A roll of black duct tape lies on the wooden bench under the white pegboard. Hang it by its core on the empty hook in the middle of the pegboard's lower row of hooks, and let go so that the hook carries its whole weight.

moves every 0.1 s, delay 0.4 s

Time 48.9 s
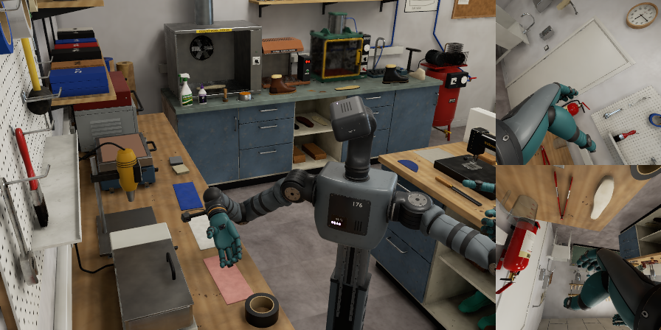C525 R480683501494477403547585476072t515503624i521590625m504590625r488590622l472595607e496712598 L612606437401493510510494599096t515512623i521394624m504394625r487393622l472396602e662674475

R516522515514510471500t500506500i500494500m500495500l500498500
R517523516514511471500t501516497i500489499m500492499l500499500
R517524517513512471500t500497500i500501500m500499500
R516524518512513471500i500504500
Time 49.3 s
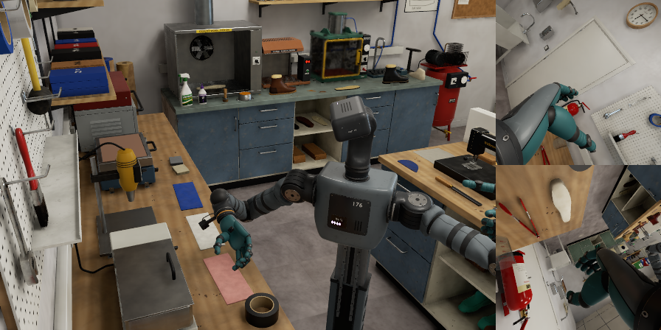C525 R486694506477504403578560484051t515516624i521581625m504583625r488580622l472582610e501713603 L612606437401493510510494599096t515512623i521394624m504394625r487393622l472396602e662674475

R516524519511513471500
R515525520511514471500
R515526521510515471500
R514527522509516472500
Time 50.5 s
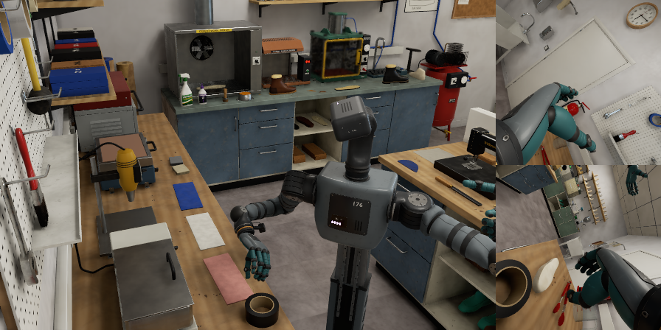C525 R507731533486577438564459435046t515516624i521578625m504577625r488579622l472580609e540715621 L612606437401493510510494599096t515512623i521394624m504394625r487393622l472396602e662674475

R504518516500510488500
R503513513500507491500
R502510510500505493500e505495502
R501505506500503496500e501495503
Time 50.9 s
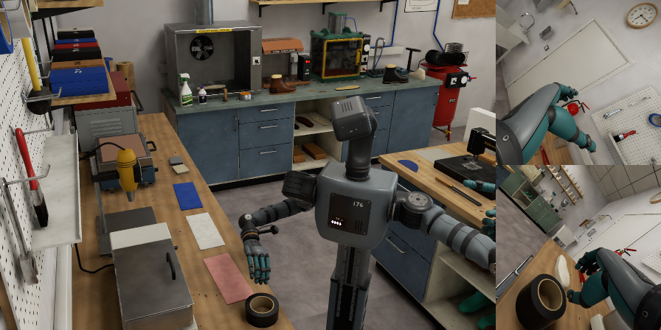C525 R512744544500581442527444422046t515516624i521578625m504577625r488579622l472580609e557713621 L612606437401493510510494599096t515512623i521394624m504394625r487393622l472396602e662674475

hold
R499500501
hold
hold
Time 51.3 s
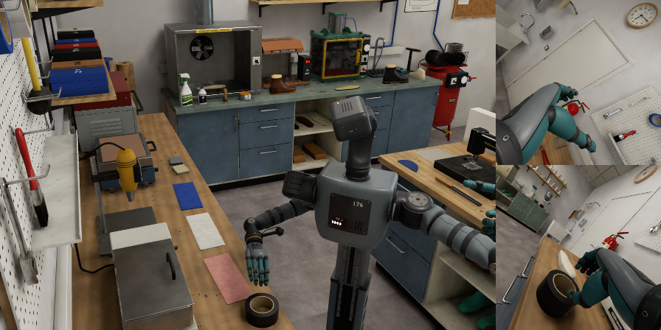C525 R514750549505581441509441420046t515516624i521578625m504577625r488579622l472580609e563711620 L612606437401493510510494599096t515512623i521394624m504394625r487393622l472396602e662674475

hold
R499500502
R498500503
hold
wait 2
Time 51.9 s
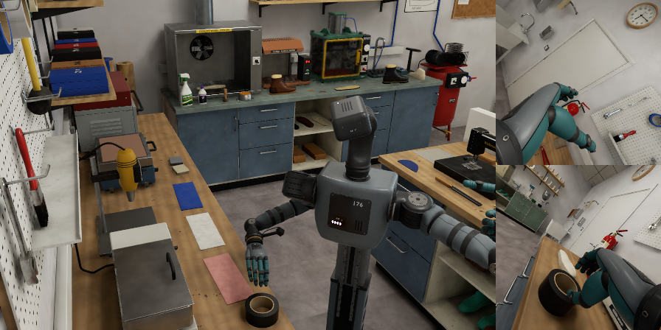C525 R514751549505581441507441420046t515516624i521578625m504577625r488579622l472580609e563710621 L612606437401493510510494599096t515512623i521394624m504394625r487393622l472396602e662674475

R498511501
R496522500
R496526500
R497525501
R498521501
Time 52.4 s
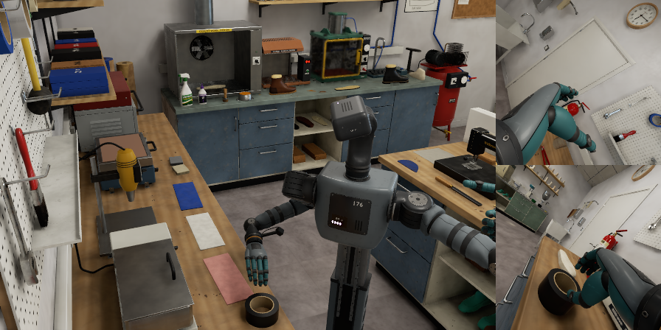C525 R513751550505581441507441420046t515516624i521578625m504577625r488579622l472580609e563710621 L612606437401493510510494599096t515512623i521394624m504394625r487393622l472396602e662674475

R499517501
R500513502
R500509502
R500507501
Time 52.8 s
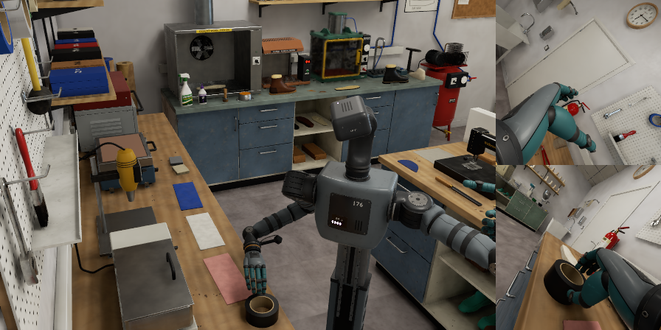C525 R512761549505581441507441420046t515516624i521578625m504577625r488579622l472580609e560715618 L612606437401493510510494599096t515512623i521394624m504394625r487393622l472396602e662674475

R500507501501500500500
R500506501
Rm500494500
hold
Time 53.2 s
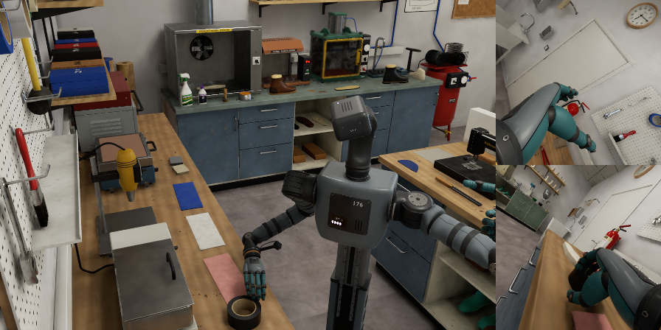C525 R512766550505580441507440420047t515516624i521578625m504579625r488579622l472580609e559717617 L612606437401493510510494599096t515512623i521394624m504394625r487393622l472396602e662674475

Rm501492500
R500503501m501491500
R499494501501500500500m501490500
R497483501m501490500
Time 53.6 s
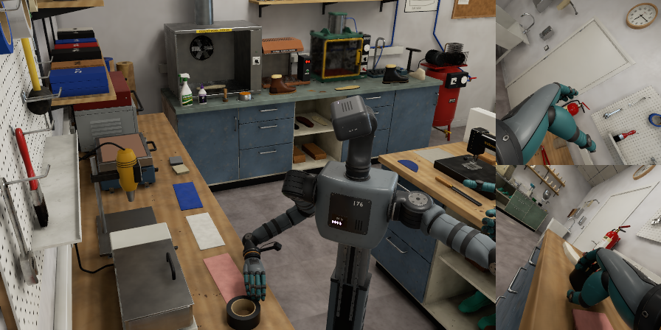C525 R511767550505580440508440421049t515516624i521578625m503583625r488579622l472580609e559717616 L612606437401493510510494599096t515512623i521394624m504394625r487393622l472396602e662674475

R492476500e499495506
R488475499m500503500
R481482497m500505500
R475492495
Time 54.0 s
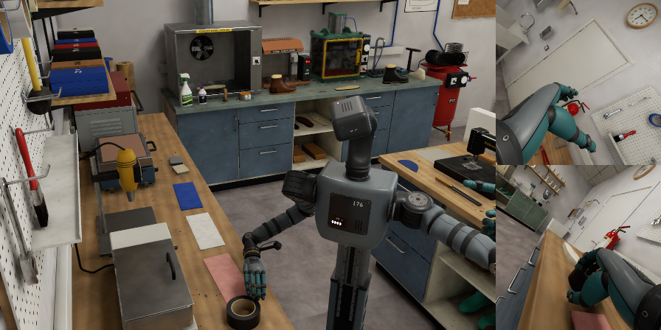C525 R511765550504580440508440420045t515516624i521578625m504575625r488579622l472580609e559717617 L612606437401493510510494599096t515512623i521394624m504394625r487393622l472396602e662674475

R475506495501500499500
R479516497
R486520498
R492520499
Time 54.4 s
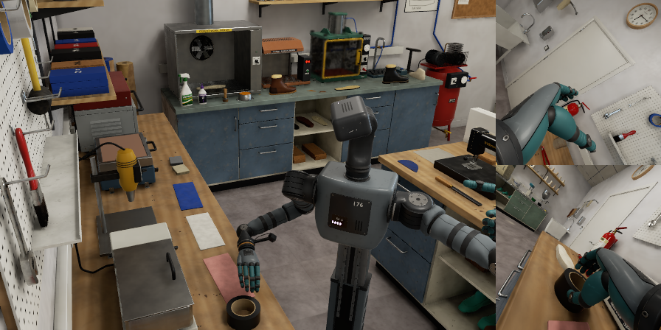C525 R505756548505580441508441420046t515516624i521578625m504577625r488579622l472580609e556715619 L612606437401493510510494599096t515512623i521394624m504394625r487393622l472396602e662674475

R496516501e492502498
R499512501e493498502
R500509501
R500506501
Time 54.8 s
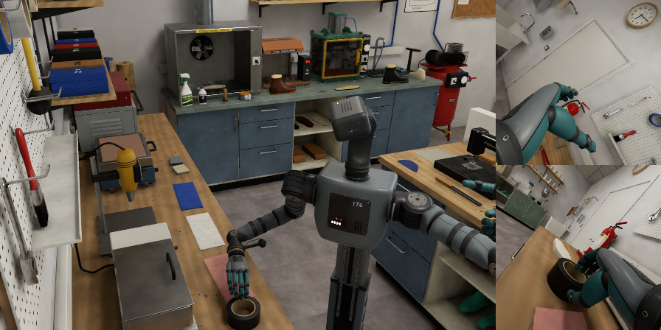C525 R497763546506581442507441419047t515516624i521578625m504577625r488579622l472580609e546719617 L612606437401493510510494599096t515512623i521394624m504394625r487393622l472396602e662674475

hold
hold
Rr500498500
hold
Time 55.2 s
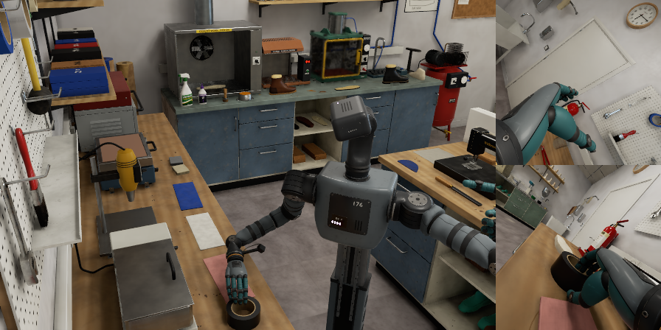C525 R496768546505581441507441420047t515516624i521578625m504577625r488579622l472580609e543720617 L612606437401493510510494599096t515512623i521394624m504394625r487393622l472396602e662674475

Rt500502500i500498500m500498500r500499500l500498500
R500502501t500505500i500495500m500495500r499500500l500496500
R500503500l500496500
Rt500504500i500496500m500495500l500496500
Rt500503500i500496500m500495500l500496500
Rt500503500i500496500m500495500r501500500l500496500
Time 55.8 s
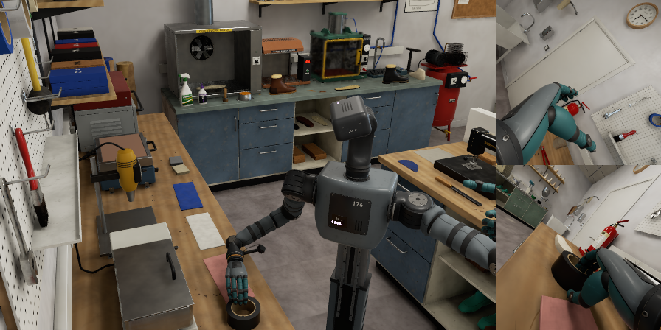C525 R496768546505581441508441419045t515517624i521577625m504576625r488580622l472579609e543720616 L612606437401493510510494599096t515512623i521394624m504394625r487393622l472396602e662674475

Rt499503500i500496500m500495500l500495500
Rt499503500i500496500m500495500l500495500
Rt500503500i500496500m500495500l500501500
Rt500503500i500496500m500495500l500501500
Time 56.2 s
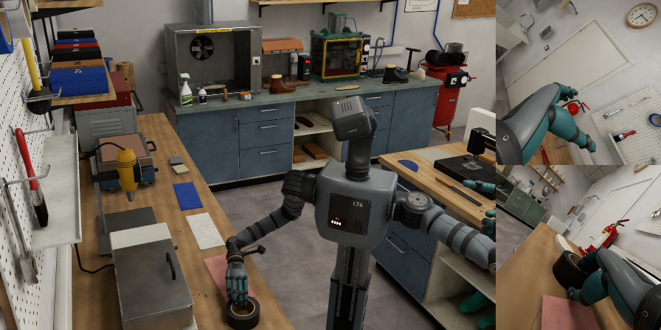C525 R496769546505581442507441419033t516522624i521571625m504569625r487580622l472574609e543720616 L612606437401493510510494599096t515512623i521394624m504394625r487393622l472396602e662674475

Rt500499500i500496500m499495500
Rt500501500i501500500m499500500
Rt501513497i500495498m500498498r500498500l500499500
Rt503526492i499489496m501495497r500497500
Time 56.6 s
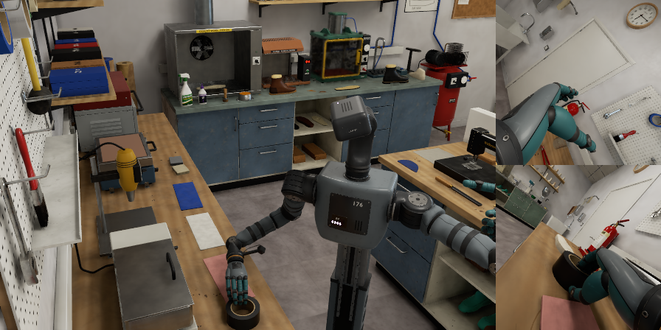C525 R496769546505581442507441419025t515525624i521566625m504564625r488580622l472572609e543720616 L612606437401493510510494599096t515512623i521394624m504394625r487393622l472396602e662674475

Rt504532488i499484495m501491496r500495499l500498500
Rt503530488r500495499l500497500
Rt502528489i499483494m500489496
R500498501498501500500i499482494m500488496r500496500l501496499
R499493503497502501500t502528489m500488495
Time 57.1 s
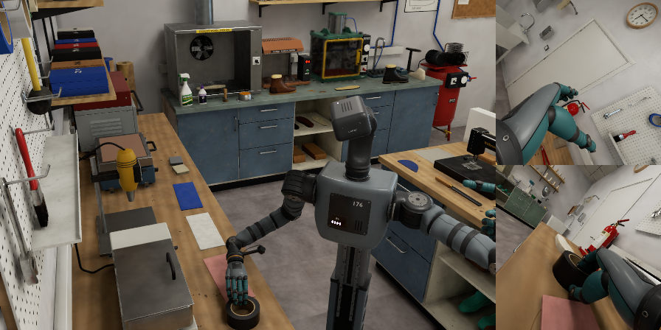C525 R496769546505581442507442419021t515528624i521564625m504563625r488579622l472572609e543720616 L612606437401493510510494599096t515512623i521394624m504394625r487393622l472396602e662674475

R497484504494503501500t502529488i500482494m500488495l501497500
R495475504491504502500
R492466505488505503500
R489459505485507503500t501531487r500498500l500498500
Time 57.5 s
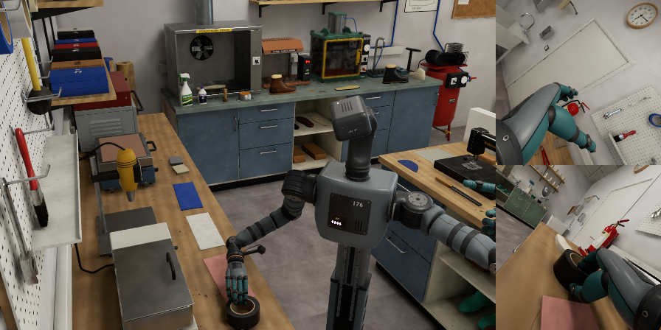C525 R496768546505581441507441420017t516530623i520563625m504561625r488575621l472571609e544720616 L612606437401493510510494599096t515512623i521394624m504394625r487393622l472396602e662674475

R486456505483507502500
R484455504482507502500e506506493
R481455503482508502500
R480456502482507501500i499484494r500498500l501497500
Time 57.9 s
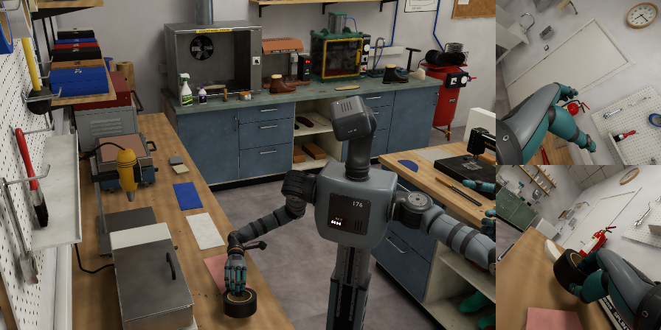C525 R494758547498573432505432427016t516530624i521561625m504560625r488573621l473569609e548719617 L612606437401493510510494599096t515512623i521394624m504394625r487393622l472396602e662674475

R478458502482507500500
R476458500482507500500
R474458499482507499500
R473458498482507498500e487513483
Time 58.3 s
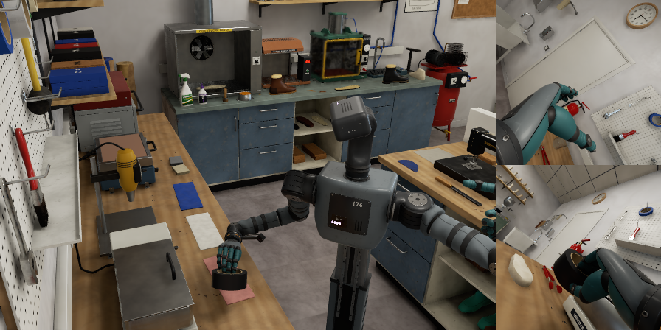C525 R486738548487553416500416446016t516529624i521561625m503560625r488573621l472568609e550721615 L612606437401493510510494599096t515512623i521394624m504394625r487393622l472396602e662674475

R471459497482507497500
R470459495482507497500
R470459494482507496500t500531487r499498500l501498499
R469459493483508495500
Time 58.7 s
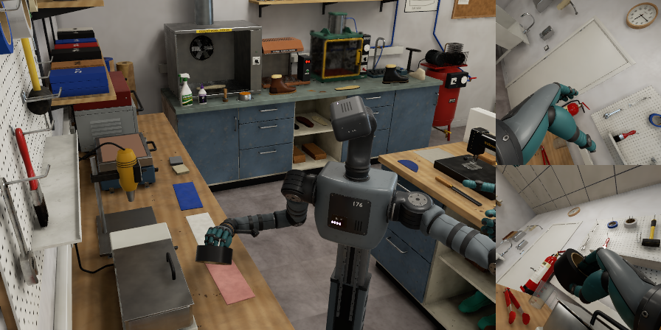C525 R475718547478530407495405470016t516529624i520561625m503560625r488571621l472567610e547724611 L612606437401493510510494599096t515512623i521394624m504394625r487393622l472396602e662674475

R469460492483508494500
R469460491483508494500
R468459489484508493500
R468459488485508492500
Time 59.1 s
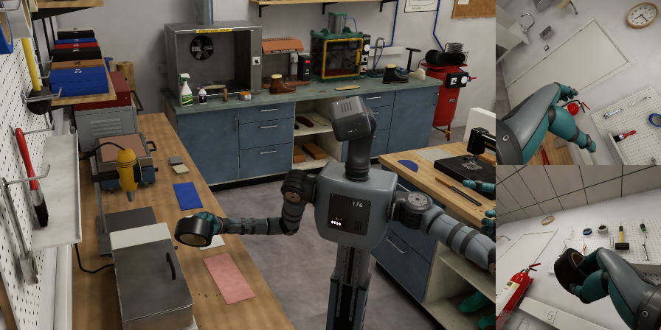C525 R462699545469506405489401497016t516530624i520561625m503560625r488571621l472567609e539729603 L612606437401493510510494599096t515512623i521394624m504394625r487393622l472396602e662674475

R470459487486509492500t499531487r500498500
R471459486486509491500
R472458485487509490500
R473458484488510490500
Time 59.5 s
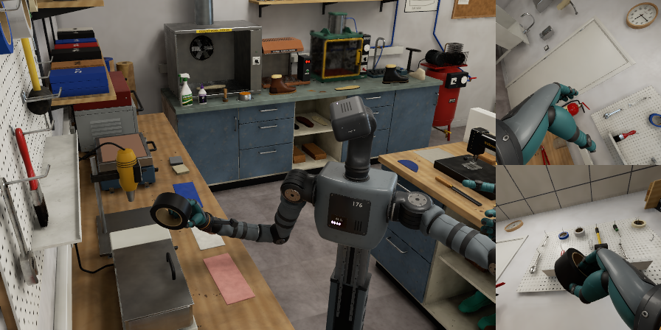C525 R447680541458486410481405524016t516530624i519561625m503559625r487570622l472566609e529732593 L612606437401493510510494599096t515512623i521394624m504394625r487393622l472396602e662674475

R475458484488511490500
R478458483489511489500
R482461484491510490500t498531487r500498499e476479453
R486466487494509492500e481477458
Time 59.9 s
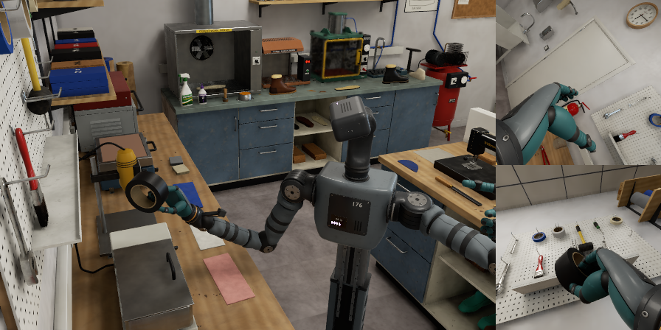C525 R433662535445475421472416546015t516530624i519561625m503559625r487569622l472566609e516732580 L612606437401493510510494599096t515512623i521394624m504394625r487393622l472396602e662674475

R489472490495507493500e487478462
R492478492496505494500
R496485495498504497500
R500493498499502499500
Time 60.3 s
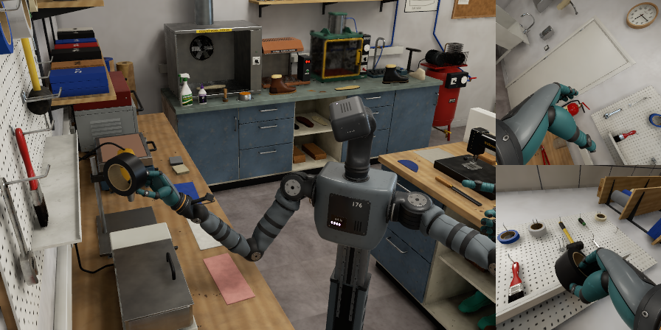C525 R421645528429473435468430564015t515530624i519561625m503559625r487569622l472566609e504725560 L612606437401493510510494599096t515512623i521394624m504394625r487393622l472396602e662674475

R501498500
hold
hold
hold
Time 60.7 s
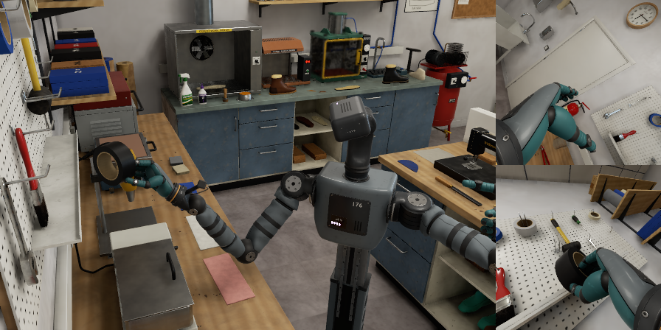C525 R417635525422475443468437571015t515530624i519561625m503559625r487569621l472566609e499717547 L612606437401493510510494599096t515512623i521394624m504394625r487393622l472396602e662674475

hold
R502499502
Rt497530487r500499500l501499500
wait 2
R498490501501499501500
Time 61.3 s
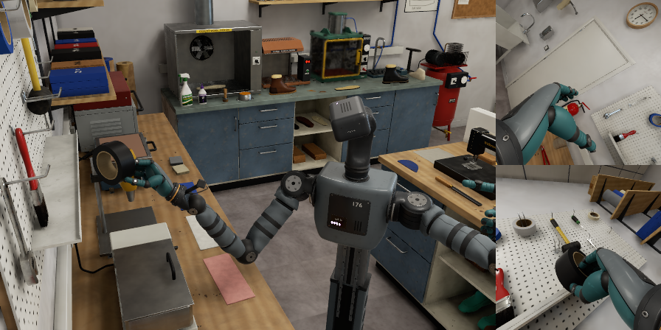C525 R417635524421475443468437571015t515530624i519561625m503559625r487569621l472566609e500716546 L612606437401493510510494599096t515512623i521394624m504394625r487393622l472396602e662674475

R494480501502497501500
R491473501503496501500
R489469501503496502500
R486465500503495502500
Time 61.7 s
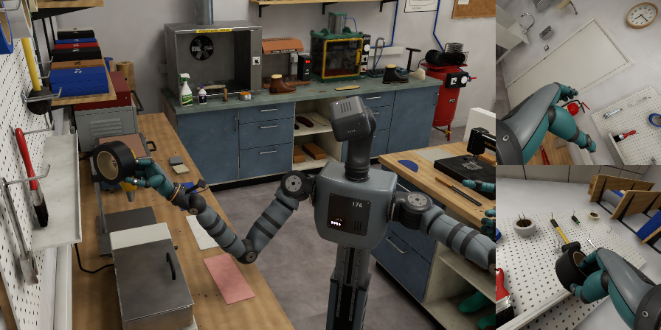C525 R417635525422475443468437571015t514530624i519561625m503559625r487569621l471567609e500717547 L612606437401493510510494599096t515512623i521394624m504394625r487393622l472396602e662674475

R484463499503495502500
R482466498502496502500
R480471497500497502500
R478478496498498502500
